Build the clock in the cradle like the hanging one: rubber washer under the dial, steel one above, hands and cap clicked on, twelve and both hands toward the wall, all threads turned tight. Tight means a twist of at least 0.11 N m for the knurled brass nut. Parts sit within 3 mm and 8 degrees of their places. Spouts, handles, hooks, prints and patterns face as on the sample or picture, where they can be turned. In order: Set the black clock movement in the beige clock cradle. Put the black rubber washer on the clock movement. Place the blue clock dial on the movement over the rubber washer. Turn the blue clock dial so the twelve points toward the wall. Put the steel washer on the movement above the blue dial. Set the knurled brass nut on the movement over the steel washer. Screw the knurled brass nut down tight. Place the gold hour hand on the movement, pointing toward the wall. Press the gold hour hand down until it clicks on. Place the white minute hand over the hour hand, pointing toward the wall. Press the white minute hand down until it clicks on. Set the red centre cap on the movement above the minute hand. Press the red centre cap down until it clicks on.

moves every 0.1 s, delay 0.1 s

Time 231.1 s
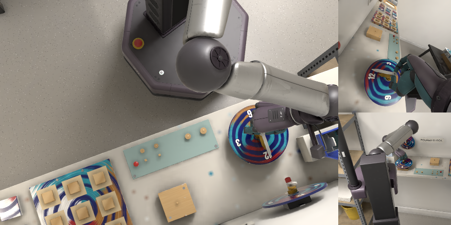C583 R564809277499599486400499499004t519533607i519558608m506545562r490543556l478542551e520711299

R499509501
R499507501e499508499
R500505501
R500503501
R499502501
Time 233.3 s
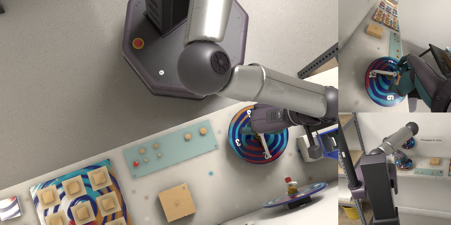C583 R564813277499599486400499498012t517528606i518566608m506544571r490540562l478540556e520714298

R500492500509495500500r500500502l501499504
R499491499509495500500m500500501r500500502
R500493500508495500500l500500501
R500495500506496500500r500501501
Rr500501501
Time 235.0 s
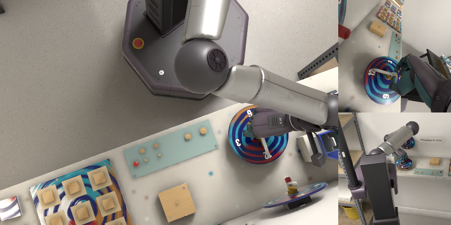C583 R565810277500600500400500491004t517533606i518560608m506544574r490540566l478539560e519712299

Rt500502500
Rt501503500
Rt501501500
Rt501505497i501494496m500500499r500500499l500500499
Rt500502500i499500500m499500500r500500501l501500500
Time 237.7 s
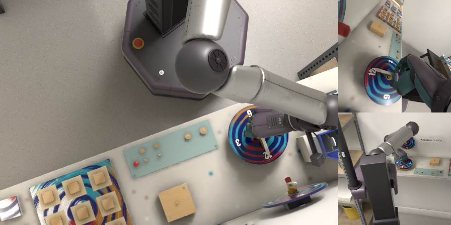C583 R564811277500600499400500491000t517538606i519556607m506544574r490540567l478539560e520713298

R500517501
R500517501t501502500i500498500m500500499r500500499l501500499
Rt502509496i502491496m500500497r500500497l501500497
Rt503518491i504483491
Rt504524484i505477485m500500497r500500497l501500497
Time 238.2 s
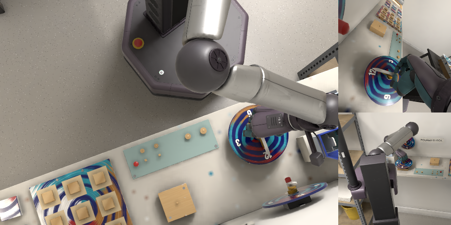C583 R564812277500600499400500491000t518540602i520553603m506544572r490540565l479539558e520714298

Rt505526483i505477485m500500497r500500497l501500497
Rt505525484i505478486m500500497r500500497
R500512501t505524484i505479486m500500497r500500497l500500498
R499509501t505523485i505479487m500500497r500500497l500500498
R499505501t504521487i504481489m500500497l500501498
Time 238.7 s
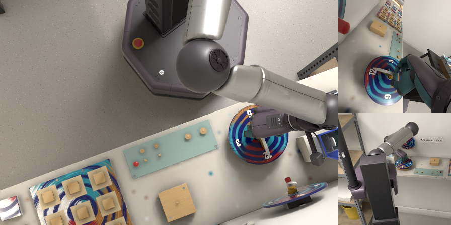C583 R564812277500600498400500491000t517540602i520554603m506544568r490540560l479539554e520714298

R499501501t504520488i504482490m500500497r500501498l500501498
R500500501t503517490i503485492m500500497
R500500501t503514492i503488493r500501498l500501499
Rt502510495i501492496m500501498l500501499
Rt502506497i501495498r499501499
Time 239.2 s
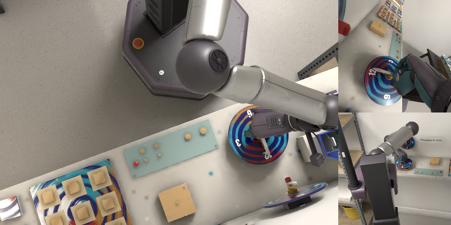C583 R564812277500600500400500491000t517541604i520553605m507544564r491541557l479541552e520713299

Rt501503498i499497499l500501499
Rt501501499i497499500r499502499
Rt501501500i499499500r500501499
Rt500501500i501500500r501500500
Rt500499500r500499501l500499501
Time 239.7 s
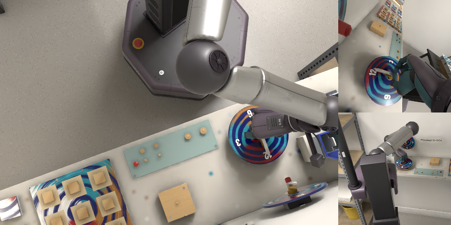C583 R564811276500600500400500491000t517540605i520553606m507545563r490542556l478542551e520713299

Rt499497500i501503500
Rt500495500i501505500
Rt500489502i500512502m500499505r500498503l501498502
Rt500488503i498513503m500499506r500499506l501499505
Rt500489503i496511502m500500506l501499505
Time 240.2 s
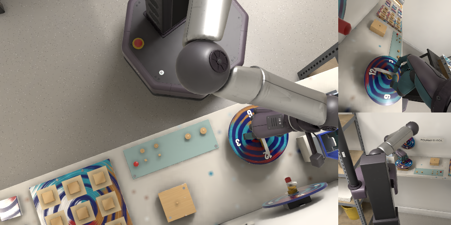C583 R564812277500600500400500491005t517533605i521561606m507544565r490540559l478540553e520713299

Rt501497501i498502501m500500506r500499503
R499496501t500502500i498498500m500500505r500500502l500500502
R499492501i499497500m500500504r500500502l500500502
R499485501r500500502
R500481501t500501500i500499500r500500502l500500502e495491502
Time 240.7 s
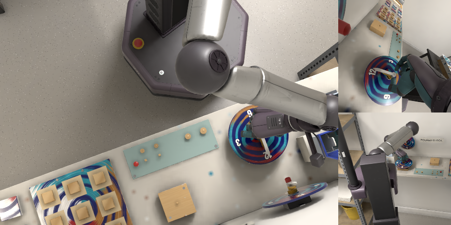C583 R564811277500600500400500491011t517528607i517565608m507544574r490540564l478539558e519712299

R500482501
R500487501
R500492501
R500495501
hold
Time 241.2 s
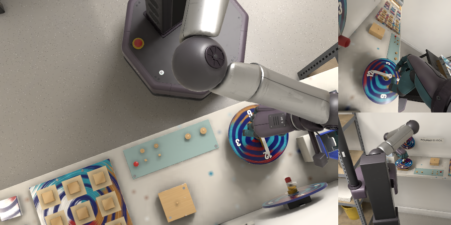C583 R564805277500600500400500491010t517529607i518565608m507544574r490540566l478539560e518710299

R499498501
hold
hold
R500499501
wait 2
R495499500500497500500t500498500i500501500
R488499498500494500500
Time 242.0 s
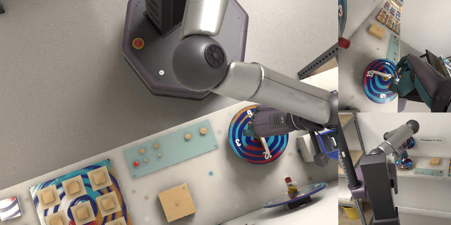C583 R564804277500600500400500491011t517529607i518565608m507544574r490540566l478539560e518709300

R476499495500489500500t500499500
R464499492499483500500
R452498488499477500500e458480516
R442497486499472501500e449477522
R436496484499470501500e444475528
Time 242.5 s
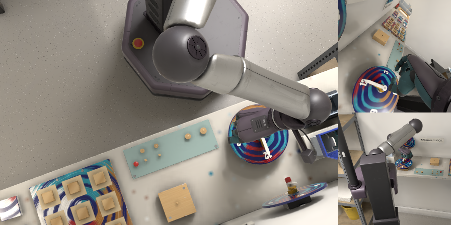C583 R550804273500600499406500467012t517528607i518566608m507544574r490540566l478539560e505703304

R434494484499469501500e443473534
R439494486499472501500
R448494489499475501500
R462496492499481501500
R474497495499487500500
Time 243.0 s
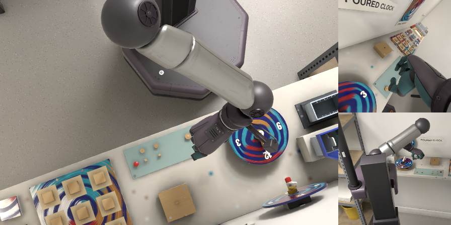C583 R527802268499600498424498435012t517528607i518566608m507544574r490540566l478539560e487693317

R485498497499493500500
hold
hold
R500499501
hold
hold
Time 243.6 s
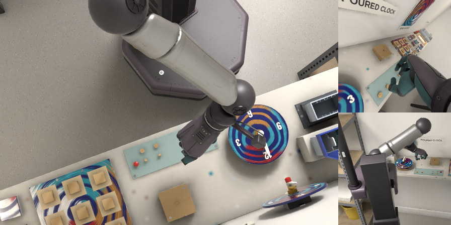C583 R523802267499600498429498430012t517528607i518566608m507544574r490540566l478539560e484692320

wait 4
R501499500
R500499499499500500500
R500498495497499499500
R499497491495499499500
R498496486493498498500
R497495482490497498500
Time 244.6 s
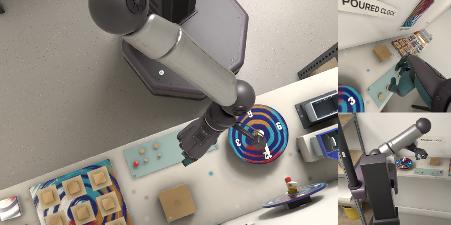C583 R523801264500600494429496430012t517528607i518566608m507544574r490540566l478539560e484692320

R497493478488496497500
R498491475486494497500
R498489472485493496500
R499488470483492496500e492503505
R499487469483491495500e492503505
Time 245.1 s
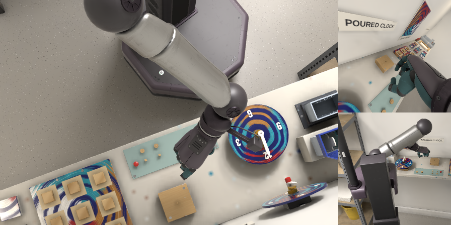C583 R522798254505597478434486426012t517528607i518566608m507544574r490540566l478539560e481693322

R501485470482489495500e491503506
R502484471482487495500e489503507
R503484475483485495500e489504508
R504485478484483495500e489504508
R505487483486482495500e488504509
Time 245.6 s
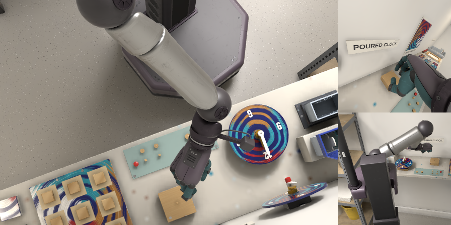C583 R523792241516589457445472421012t517528607i518566608m507544574r490540566l478539560e477694325

R506490488488480496500e488504509
R507493494490479497500e487505510
R506495498491478498500e488504510
R506495500493479498500e489503510
R504496503495479499500e490501510
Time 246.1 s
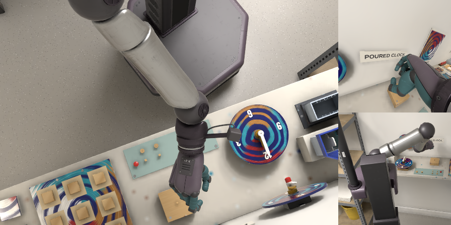C583 R526789236533580451467461414012t517528607i518566608m507544574r490540566l478539560e473695328

R502499506497480500500e490500510
R498503509500480502500e491500510
R493509512502481504500e491500510
R489514515504483506500e492500509
R483517517506485508500e492500509
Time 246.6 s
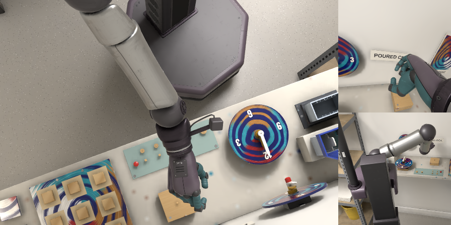C583 R526789238544580459490459409012t517528607i518566608m507544574r490540566l478539560e470695331

R478520519508487510500e493499509
R473523519509489511500e493500509
R468524519509491513500e493500509
R465524518509493514500
R462523517508494515500e494499508
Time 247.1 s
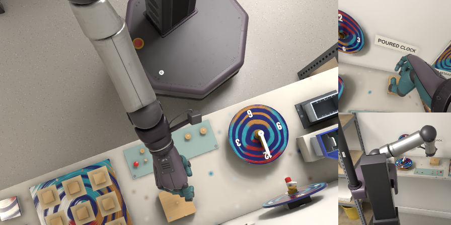C583 R516799246538590477512471405012t517528607i518566608m507544574r490540566l478539560e467695336

R460521515508496515500e495499508
R460519514507497515500e495500507
R460517512506499514500e496499507
R461514511505500514500e496499506
R463512509505500513500e497499505
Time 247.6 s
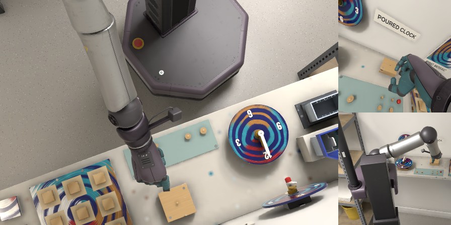C583 R499808253520597488521484404012t517528607i518566608m507544574r490540566l478539560e465695339

R466509508504500512500e497499505
R470507506503501510500e498499504
R474506506502501509500
R479504505501501507500
R485503504501501505500
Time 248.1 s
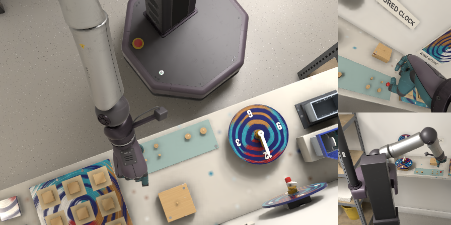C583 R487811255506600493522492403012t517528607i518566608m507544574r490540566l478539560e464694340

R490501502
R495500501500500502500
hold
hold
hold
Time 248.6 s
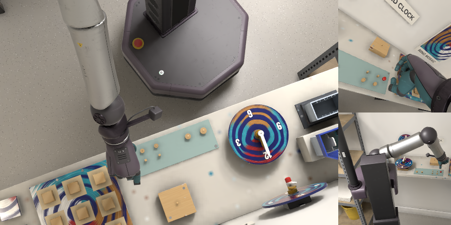C583 R482812256502600494522494403012t517528607i518566608m507544574r490540566l478539560e464694341

R501503501
R501507501
R501513501
R501518501
R501517501
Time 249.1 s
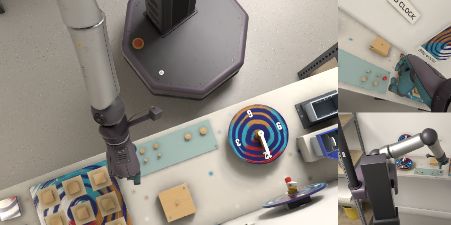C583 R482815256502600494522494403012t517528607i518566608m507544574r490540566l478539560e462698341

R501513501
R500507501
R501504501
hold
hold
